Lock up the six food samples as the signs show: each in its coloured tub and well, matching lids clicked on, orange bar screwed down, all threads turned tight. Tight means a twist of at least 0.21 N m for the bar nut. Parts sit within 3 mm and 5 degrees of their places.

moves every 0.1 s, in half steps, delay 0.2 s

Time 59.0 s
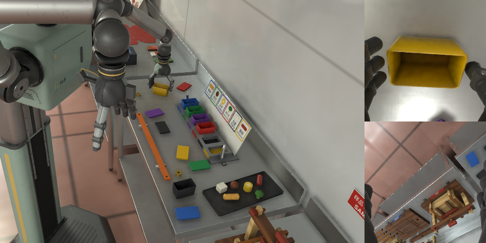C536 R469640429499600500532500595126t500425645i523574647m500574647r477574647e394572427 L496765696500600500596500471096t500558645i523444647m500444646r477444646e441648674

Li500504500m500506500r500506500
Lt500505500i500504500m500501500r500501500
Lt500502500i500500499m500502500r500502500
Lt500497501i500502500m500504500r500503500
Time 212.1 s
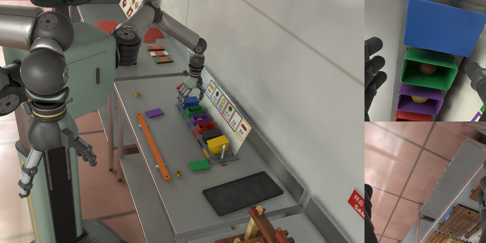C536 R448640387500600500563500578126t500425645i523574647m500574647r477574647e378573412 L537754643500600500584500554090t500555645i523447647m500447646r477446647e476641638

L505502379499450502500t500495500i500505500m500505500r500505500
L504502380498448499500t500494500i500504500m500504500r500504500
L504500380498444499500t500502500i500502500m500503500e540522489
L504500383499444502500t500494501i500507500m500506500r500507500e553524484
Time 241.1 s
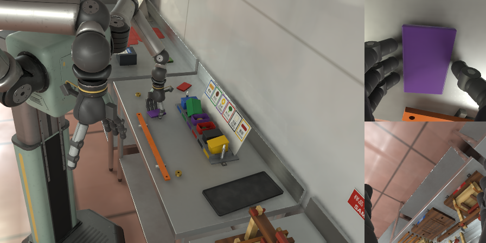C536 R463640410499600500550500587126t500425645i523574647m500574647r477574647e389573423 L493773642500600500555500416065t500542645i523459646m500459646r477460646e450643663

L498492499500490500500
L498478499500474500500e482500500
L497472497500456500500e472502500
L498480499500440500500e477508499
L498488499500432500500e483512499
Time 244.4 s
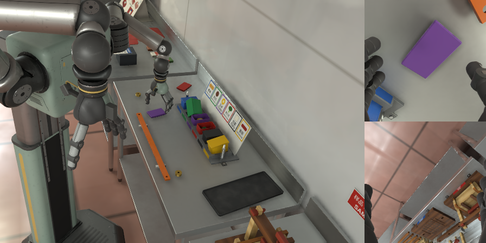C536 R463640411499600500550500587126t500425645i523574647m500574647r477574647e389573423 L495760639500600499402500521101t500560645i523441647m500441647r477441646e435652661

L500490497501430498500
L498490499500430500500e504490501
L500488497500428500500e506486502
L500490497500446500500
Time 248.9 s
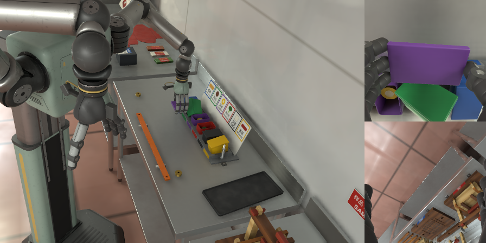C536 R463640411499600500550500587126t500425645i523574647m500574647r477574647e389573423 L522754633500600500486500599085t500554645i523451647m500451647r477452647e466644661

L537492487500572500500
L537494487500572500500
L541494485501572498500
L543492486501572498500
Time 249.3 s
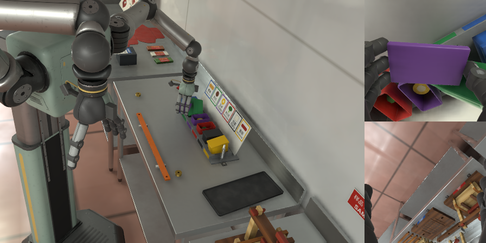C536 R463640411500600500550500587126t500425645i523574647m500574647r477574647e389573423 L531752631500600500539500592085t500554645i523451647m500451647r477452646e474643658

L546492486500570500500
L551492483500572500500
L554492480500568500500
L551494483500558500500
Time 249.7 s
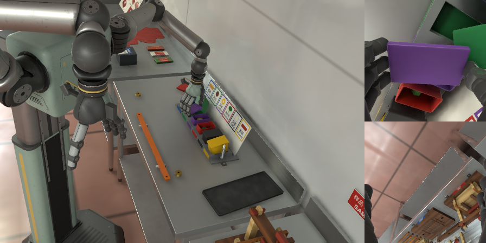C536 R463640411500600500550500587126t500425645i523574647m500574647r477574647e389573423 L542751627500600500581500559085t500554645i523451647m500451647r477451646e484644655

L530494489500534500500
hold
L497496500
hold
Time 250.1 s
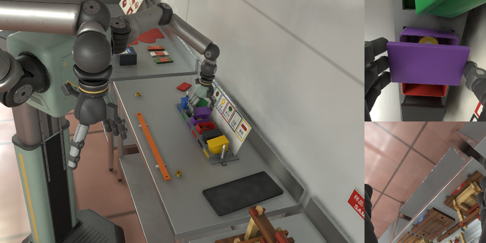C536 R463640410499600500550500587126t500425645i523574647m500574647r477574647e389573423 L549751625500600500594501534085t500554645i523451647m500451647r477451646e490645652

hold
hold
hold
hold
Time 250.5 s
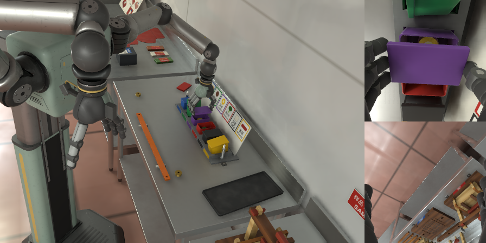C536 R463640411500600500550500587126t500425645i523574647m500574647r477574647e389573423 L549750625500600500594500534085t500554645i523451647m500451647r477451646e490645652

L497522497
L498544496t500479499i500511500m500510500r500511500
L498544496t500469497i500517499m500516499r500516499
L498534499t500467496r500517499
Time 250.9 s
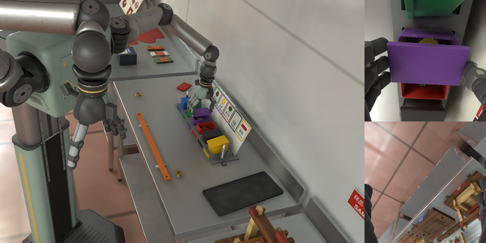C536 R463640411500600500550500587126t500425645i523574647m500574647r477574647e389573423 L549756625500600500594500534085t500554645i523451647m500451647r477451646e492646650

L498524499t500466496i500520499m500519499r500519499
L496528499
L496534499t500467496i500519499
L496538499
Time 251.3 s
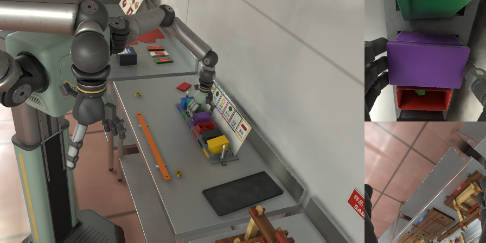C536 R462640410500600501550500587126t500425645i523574647m500574647r477574647e389573423 L549759625501600500594499535084t500553645i523452646m500452646r477453646e494647649

L494530500
hold
hold
hold
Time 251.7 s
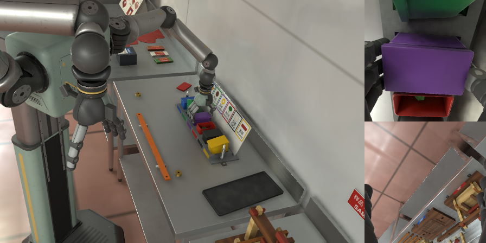C536 R462640410500600501550500587126t500425645i523574647m500574647r477574647e389573423 L550762624501600500594500535080t500551644i523453646m500453646r477454646e495647649

L493522502
L493524502
hold
L493524502
hold
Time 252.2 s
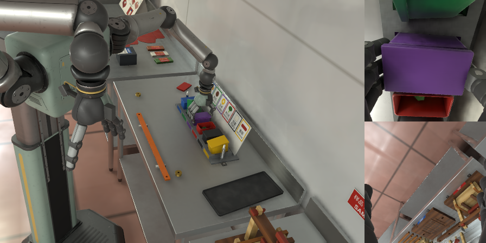C536 R462640410500600501550500587126t500425645i523574647m500574647r477574647e389573423 L550762624500600500594500535080t500551644i523453646m500453646r477454646e495647648

hold
L493504502t500472497i500516499m500515499r500515499
L492488501t500479500i500512500m500511500r500511500
L493488502t500493500i500504500m500504500r500504500
Lt500499500i500499500m500499500r500499500
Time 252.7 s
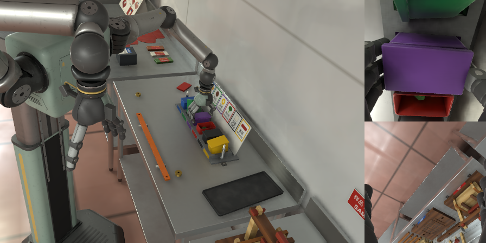C536 R463640410499600501550500587126t500425645i523574647m500574647r477574647e389573423 L550761624500600500594500535080t500551644i523453646m500453646r477454646e494647649

Lt500500499
Lt500499500i500499500m500499500
Lt500499500m500499500r500499500
L498498499t500501501i500497500m500497500r500497500
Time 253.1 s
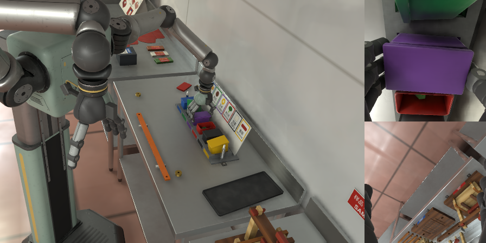C536 R462640410500600501550500587126t500425645i523574647m500574647r477574647e388573423 L549760625500600500594500535084t500554643i523452647m500452647r477453646e494647649

L498498499t500504501i500493500m500494500r500492500
Lt500508501i500490500m500491500r500490500
Lt500508501m500492500
Lt500503501i500496500r500495500
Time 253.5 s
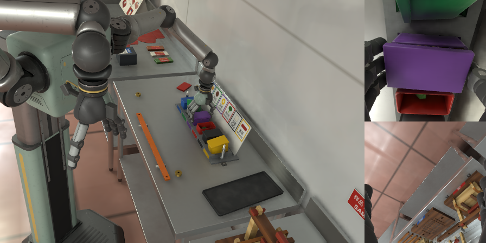C536 R463640411499600500550500587126t500425645i523574647m500574647r477574647e389573423 L549761625500600500594500535093t500558644i523446647m500447647r477446647e494647649

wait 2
Lt500499500
hold
L500494500
L500490500
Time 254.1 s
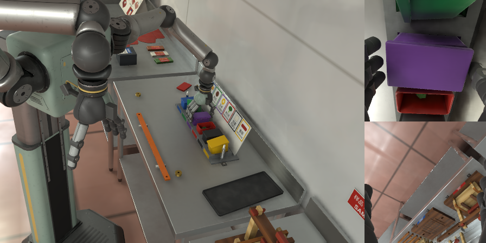C536 R463640411499600500550500587126t500425645i523574647m500574647r477574647e389573423 L549760625500600500594500535101t500560645i523442647m500442647r477442647e494647649

L500482500
L497476500
L497480500
hold
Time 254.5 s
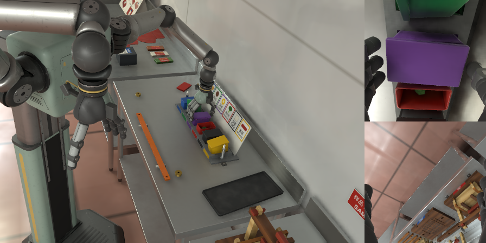C536 R463640411499600500550500587126t500425645i523574647m500574647r477574647e389573423 L550757625500600500594500535100t500560645i523442647m500442647r477442647e493646650

hold
Lt500498500i500501500m500502500r500502500
Lt500495500i500505500m500505500r500505500
Lt500492500i500508500m500508500r500509500
Lt500489500i500511500m500510500r500511500
Li500511500m500511500r500511500
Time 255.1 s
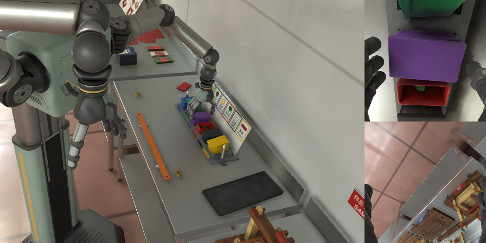C536 R463640411499600500550500587126t500425645i523574647m500574647r477574647e389573423 L550756625500600500594500535095t500557645i523444647m500445647r477444647e493646650

Lt500503500i500512500m500506500r500499500
Lt500500501i500501500m500502500r500502500
Lt500489501i500502500m500504500r500505500
Lt500477500i500505500m500508500r500511500
